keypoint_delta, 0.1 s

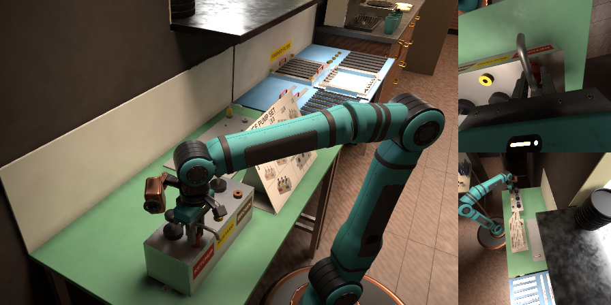R -66 708 700, 0 100 0, -50 0 -87, 24. Base. Camera 1666, 2 54 84, 100 -3 0

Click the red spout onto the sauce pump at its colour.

R500497500510501518490501483 B500500500
